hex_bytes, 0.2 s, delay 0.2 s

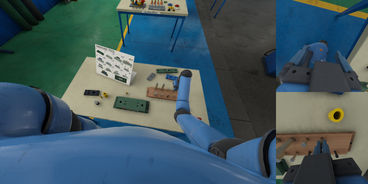R 355 762 435, 0 100 0, 100 0 -1, 8. L -524 754 21, 0 100 0, 14 0 99, 94. Base. Camera 831, 0 88 47, 100 0 0

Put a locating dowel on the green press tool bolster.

5F96A579A7FD7EE7DBFFF800800800800800800000800800800
